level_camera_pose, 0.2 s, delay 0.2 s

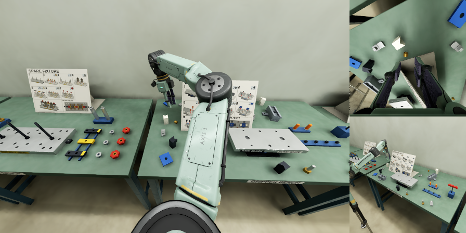R -24 395 576, 24 97 -10, 39 0 92, 33. Base. Head 1 41. Camera 537, 0 65 76, 100 0 0
R494599394524597490539500592033 B500500500 E500500

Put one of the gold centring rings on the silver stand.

R497614391524596487546500589033
